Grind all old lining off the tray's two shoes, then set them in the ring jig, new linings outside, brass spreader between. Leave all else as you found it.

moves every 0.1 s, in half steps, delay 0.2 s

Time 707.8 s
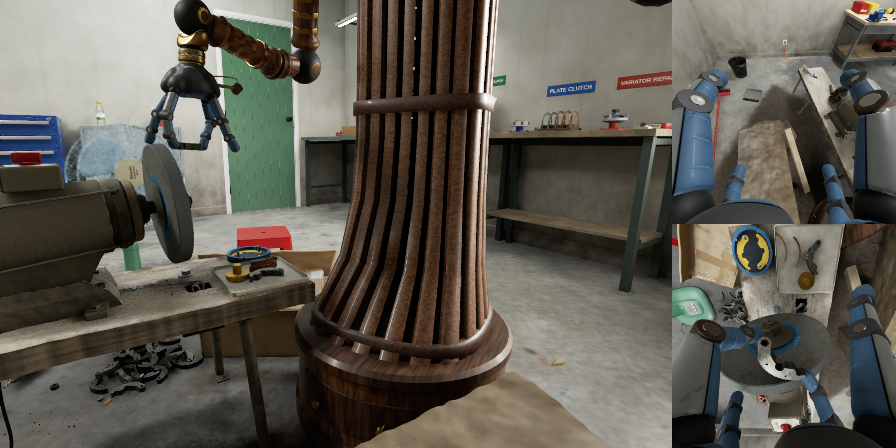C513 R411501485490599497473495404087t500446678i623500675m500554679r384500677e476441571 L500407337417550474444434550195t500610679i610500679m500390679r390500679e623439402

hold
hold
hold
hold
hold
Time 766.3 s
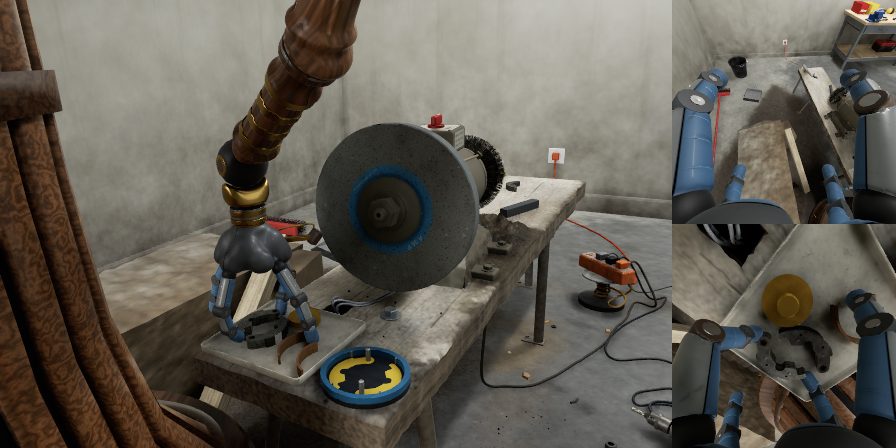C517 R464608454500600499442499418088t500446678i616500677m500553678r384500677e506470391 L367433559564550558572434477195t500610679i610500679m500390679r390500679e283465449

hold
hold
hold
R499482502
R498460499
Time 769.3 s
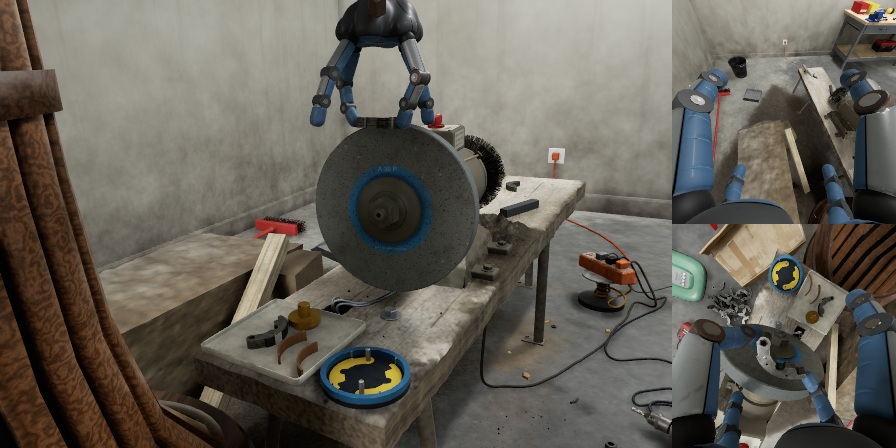C517 R519524455494599491438504579088t500446678i616500677m501553678r384500677e509459361 L367433559564550558572434477195t500610679i610500679m500390679r390500679e283465449

R500506509
hold
hold
hold
hold
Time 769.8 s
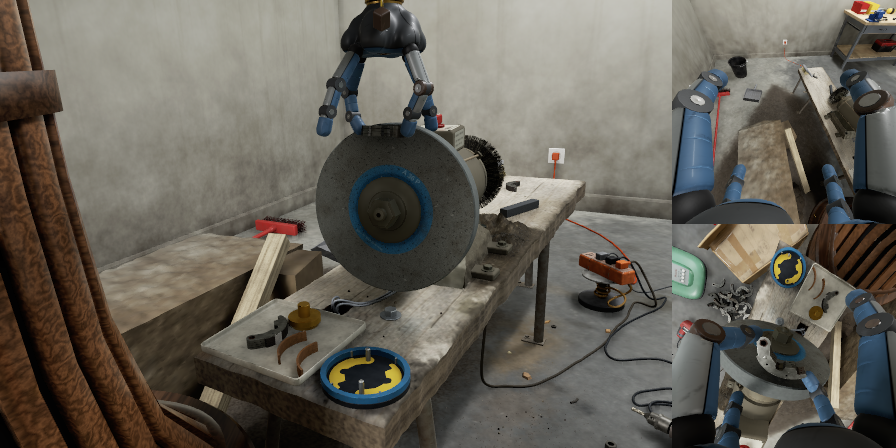C517 R521527458495600491438504579088t500446678i616500677m500553678r384500677e509460362 L367433559564550558572434477195t500610679i610500679m500390679r390500679e283465449

hold
hold
hold
hold
hold
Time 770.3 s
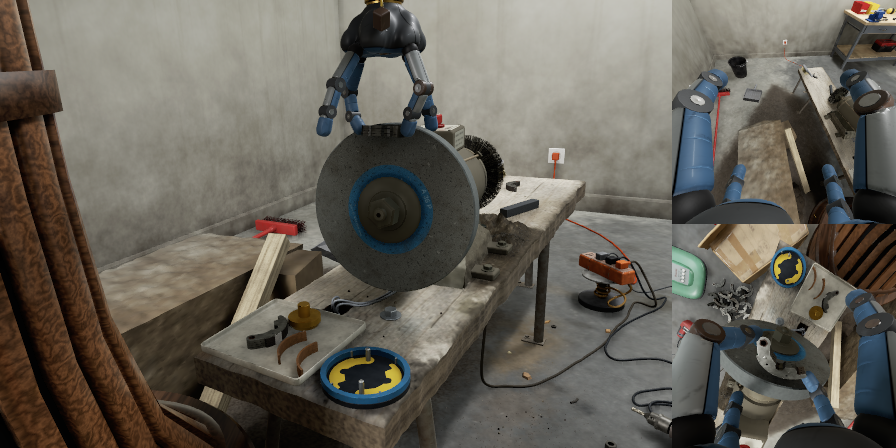C517 R521527458495600492438504579088t500446678i616500677m500553678r384500677e509460362 L367433559564550558572434477195t500610679i610500679m500390679r390500679e283465449

hold
hold
hold
hold
hold
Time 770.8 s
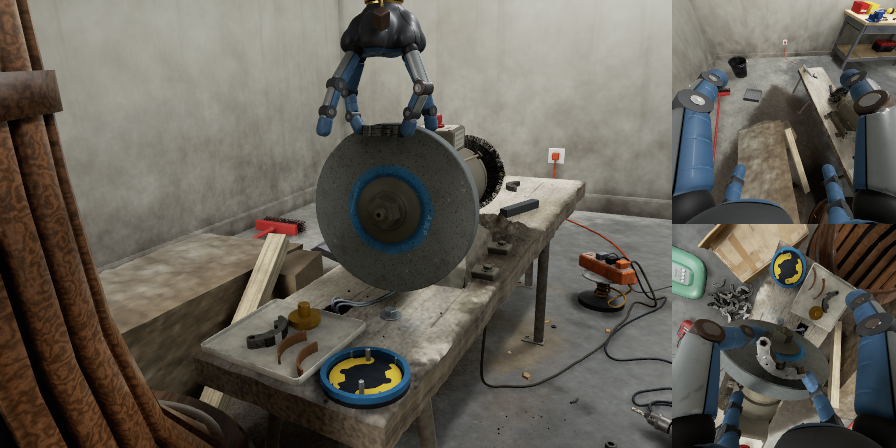C517 R521527458495600492438504579088t500446678i616500677m500553678r384500677e509460362 L367433559564550558572434477195t500610679i610500679m500390679r390500679e283465449

hold
hold
Rm499459483
hold
hold
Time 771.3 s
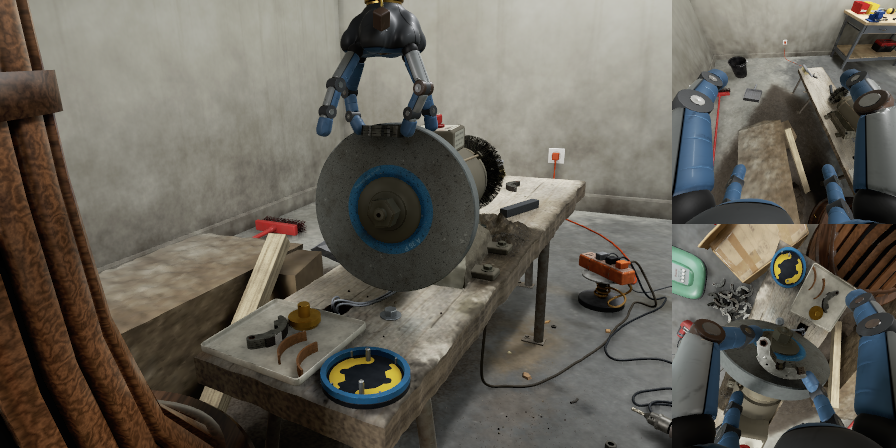C517 R521527458495600492438504579088t500446678i616500677m500553678r384500677e509460362 L367433559564550558572434477195t500610679i610500679m500390679r390500679e283465449

hold
hold
hold
hold
hold
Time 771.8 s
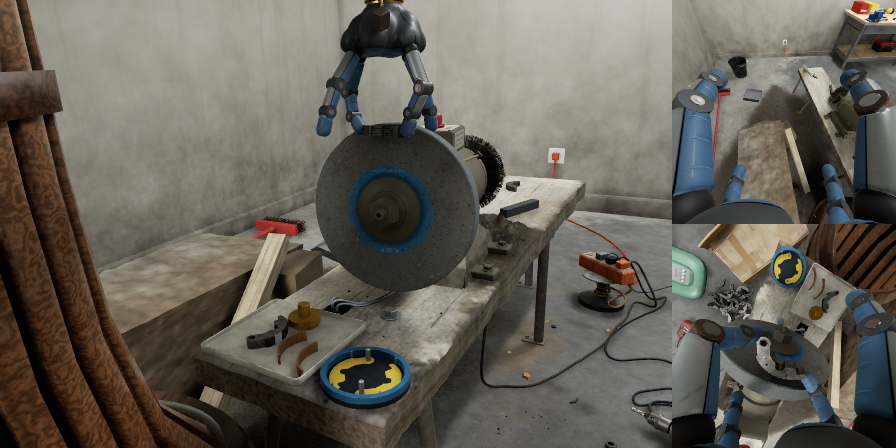C517 R521527458495600492438504579088t500446678i616500677m499553678r384500677e509460362 L367433559564550558572434477195t500610679i610500679m500390679r390500679e283465449

hold
hold
hold
hold
hold
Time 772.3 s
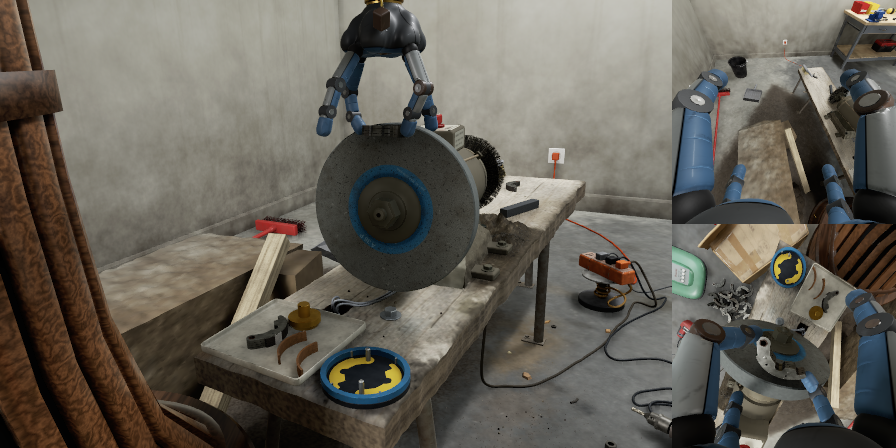C517 R521527458495600492438504579088t500446678i616500677m499553678r384500677e509460362 L367433559564550558572434477195t500610679i610500679m500390679r390500679e283465449

hold
hold
hold
hold
hold
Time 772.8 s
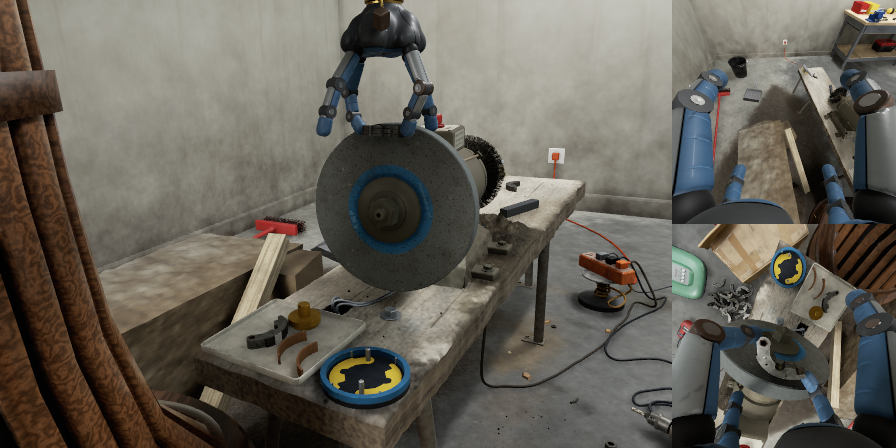C517 R521527458495600492438504579088t500446678i616500677m499553678r384500677e509460362 L367433559564550558572434477195t500610679i610500679m500390679r390500679e283465449

hold
hold
hold
hold
hold
